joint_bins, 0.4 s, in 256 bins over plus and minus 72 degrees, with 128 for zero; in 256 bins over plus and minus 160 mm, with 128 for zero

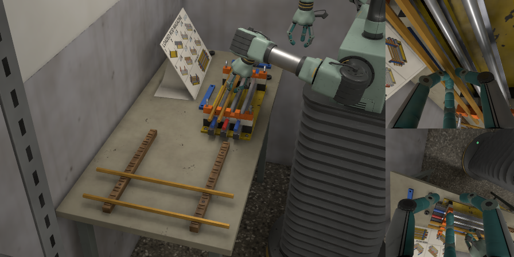R joints 115 72 -98 133 -114 119 110, 331 -331 235, 0 0 -100, -1 100 0, 46, tips 0 -31 147, 27 15 147, -27 16 147. L joints 100 -3 -116 89 -127 82 -98, 539 -65 91, 39 7 -92, -91 -14 -39, 6, tips 0 20 146, 4 -4 146, -6 -4 146. Torso joints 386. Base. Camera -78 1553 1119, 36 -73 -58, -90 -44 0

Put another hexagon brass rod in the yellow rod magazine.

128 128 128 128 128 128 128 83 128 128 128 128 128 128 128 128 128 127 128 127 127 128 127 128 57 128 128 128 128 128 128 128 128 128 128 128 128 128
